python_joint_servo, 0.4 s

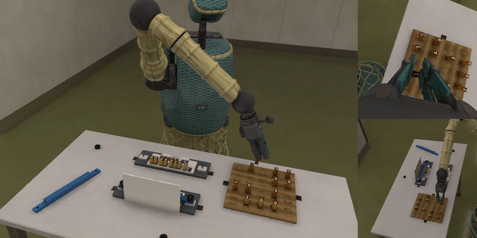R joints 140 7 49 112 139 27 -6, 623 197 990, 13 40 -90, 95 -31 0, 18. Torso joints 543. Base. Camera 1622 -179 1703, -87 4 -49, 3 100 2
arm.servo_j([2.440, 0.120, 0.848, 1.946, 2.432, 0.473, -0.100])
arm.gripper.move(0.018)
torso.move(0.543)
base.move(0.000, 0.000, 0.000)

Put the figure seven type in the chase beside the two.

arm.servo_j([2.478, 0.293, 0.773, 2.068, 2.395, 0.479, -0.192])
arm.gripper.move(0.000)
